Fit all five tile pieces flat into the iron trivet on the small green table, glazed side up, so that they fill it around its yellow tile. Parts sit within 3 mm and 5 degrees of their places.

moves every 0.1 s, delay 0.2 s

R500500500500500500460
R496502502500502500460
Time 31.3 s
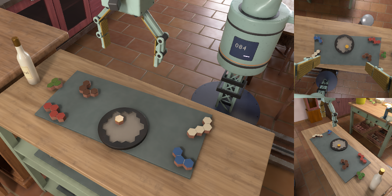C547 R487614409500600500413500549176e565472476

R488504505500505499460
R476509511500510498460
R465514516499515498460
R456518520499519498460
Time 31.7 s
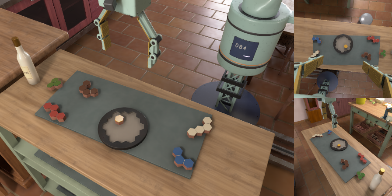C547 R482616411501600500417501556145e561474477

R451520522499521497460
R449522522500523497460
R449523523500523498460
R449523523500522498460
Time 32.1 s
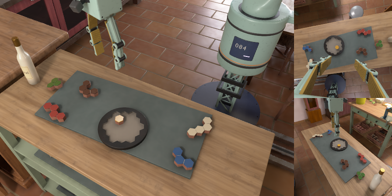C547 R462624420507600498438505579087e544485479

R449524523501522498500
R449526523501522498500
R451527522501522499500
R452527522501522499500
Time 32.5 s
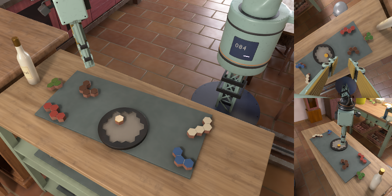C547 R440635431512599497468507595047e526500482

R451529522501522498500
R452532522502522498500
R453534521502521498500
R457536519502520498500
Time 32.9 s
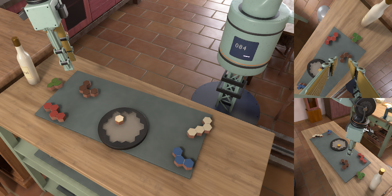C547 R420647441516599495501505600047e509521487

R460539518502519499500
R468540514502516499500
R478537509501511500500
R488531504501507501500
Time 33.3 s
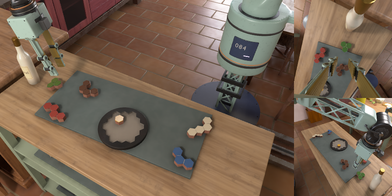C547 R403662449519598494528500596047e494546491

R496521500
R499512498
hold
hold
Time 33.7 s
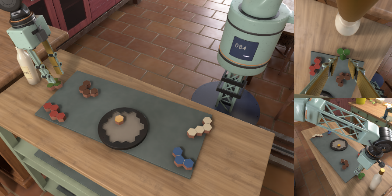C547 R400673450519598493534500594047e491555491

hold
R501501499
R502508499
R503516498
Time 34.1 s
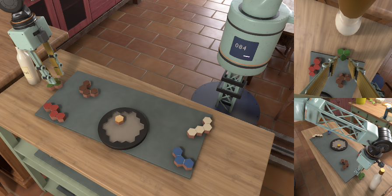C547 R401673450518598493534500594047e492554491

R503519498
R503516498
R502509499
hold
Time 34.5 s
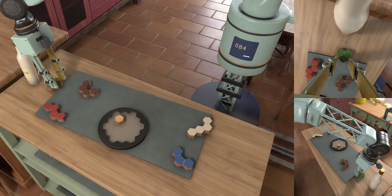C547 R402680449518598494534500594047e491556490

hold
R500499500500500500480
R500500500
hold
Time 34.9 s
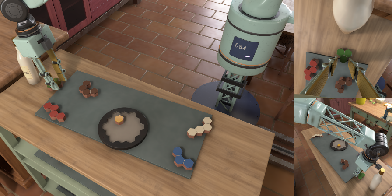C547 R402680449518598494534500594047e491556490

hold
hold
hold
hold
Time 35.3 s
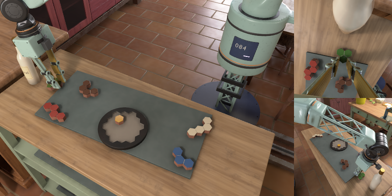C547 R402680449518598494534500594030e491556490

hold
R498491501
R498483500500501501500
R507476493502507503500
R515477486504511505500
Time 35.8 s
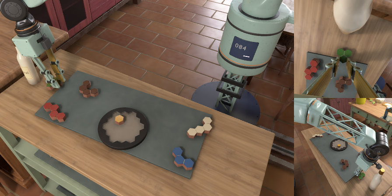C547 R401677449518598493535500594031e492554491

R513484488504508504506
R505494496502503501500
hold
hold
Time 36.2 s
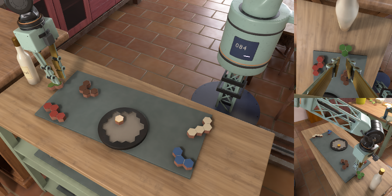C547 R406671445512599496545498589027e498541487

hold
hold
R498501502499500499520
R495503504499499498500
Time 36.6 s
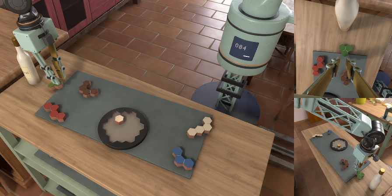C547 R406671445513599495545498589027e497542487

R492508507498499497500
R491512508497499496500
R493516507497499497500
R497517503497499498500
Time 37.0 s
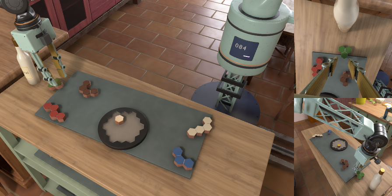C547 R403673447517598493544499590047e493550490

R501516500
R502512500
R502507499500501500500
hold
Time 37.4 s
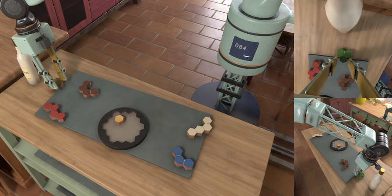C547 R403680448519598491543500590047e491555491

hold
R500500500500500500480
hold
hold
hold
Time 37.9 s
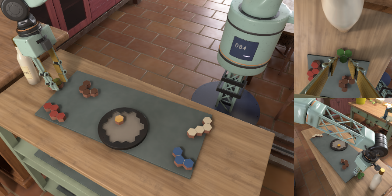C547 R403680448519598491544500590046e491555491

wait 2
R500499500500500500497
R500499500500500500497
R500499500500500500497
hold
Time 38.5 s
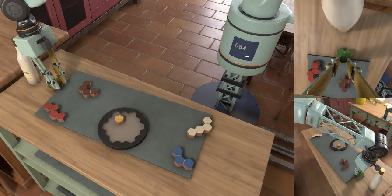C547 R403680448519598491544500590030e491555491

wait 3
R498492501
R498484500501501501500
R507477493503506503500
R515477486504510505500
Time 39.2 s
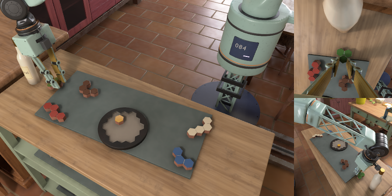C547 R402677448519598491544500590030e492554491

R513483488503508504500
R505493496502503502500
hold
R500500500
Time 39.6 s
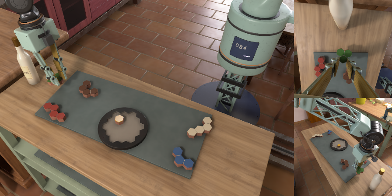C547 R406671444512599493553499585030e498541488

R500498500500500499500
R505495495500502499500
R511491488501506500500
R523487477502511501500
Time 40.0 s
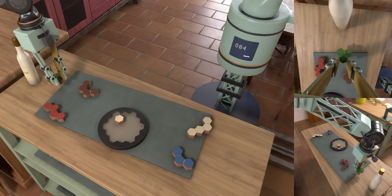C547 R407670444514599493554498584030e498541488

R532488467503515502500
R539489460504518502500
R543492457504520502500
R544495456504521501500
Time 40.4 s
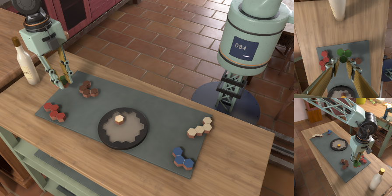C547 R419665430510599494571497571030e507529480

R544495455503522501500
R543497454502521501500
R544499455502521501500
R543501456502521501500
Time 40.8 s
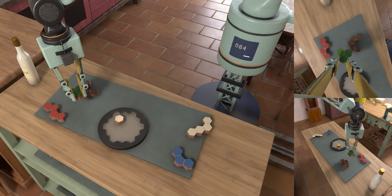C547 R438664411505600497590497544030e520519467

R543504457502521502500
R539507461501519502500
R534509465500516501500
R526511473500513500500
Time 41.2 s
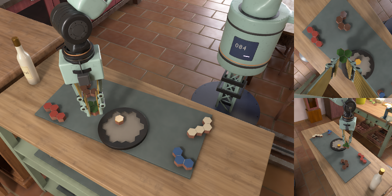C547 R456666392501600499599499515030e531515455

R520513480500509500500
R511513488500505500500
R505511494499503500500
hold
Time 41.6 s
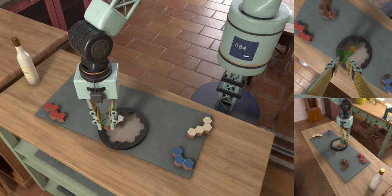C547 R465671383499600500600501500030e536517447

R501501500
hold
hold
R500501500
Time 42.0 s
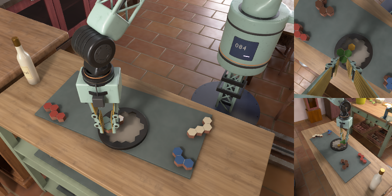C547 R465673382499600499600501499030e536518447

R500503500501500500500
R500505500
R500506499
R500507500
R500508500
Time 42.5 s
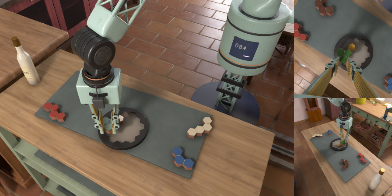C547 R465675382500600500600500499030e535519446

R500508500
R500506500
R499505500
R499504500
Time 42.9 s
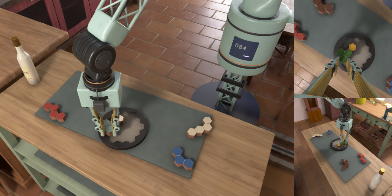C547 R465678382500600500600500499030e534521446

hold
R500501500
hold
hold
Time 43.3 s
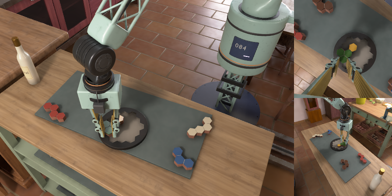C547 R465679382500600500600500499030e534522445

R500501500500499500507
hold
R500501500500500500500
hold
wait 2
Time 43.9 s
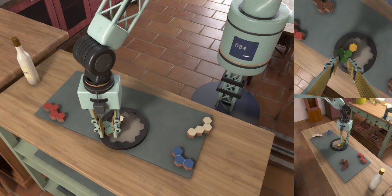C547 R465680382500600500600500500037e534522445

R500492500
R500484500
R497477501
R491476503500502500540
R477477508500505500540
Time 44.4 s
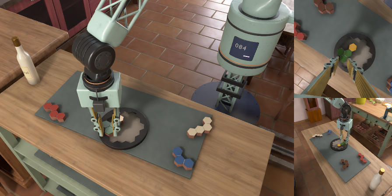C547 R465675382499600499600501500037e535519447

R462480514500507499540
R449487518500508499535
R444492520500510499500
R443497521500510500500
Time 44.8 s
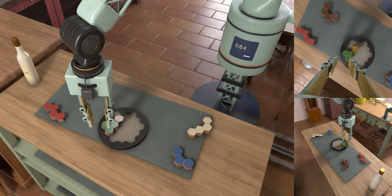C547 R453666387500600500600500492064e529521452

R443502521500510501500
R444506520500510501500
R447510518500510502500
R455515515500508502500
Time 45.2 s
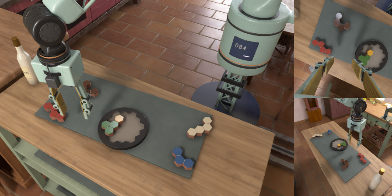C547 R429664396501600500597499477078e516535458

R467516512500505502500
R479516508500503502500
R489514504500502502500
R497508501
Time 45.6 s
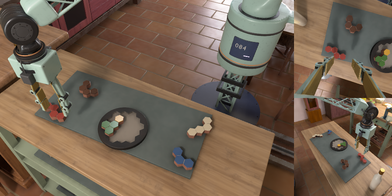C547 R412669402502600500595498467078e507551461

R499503500
hold
hold
R500509499
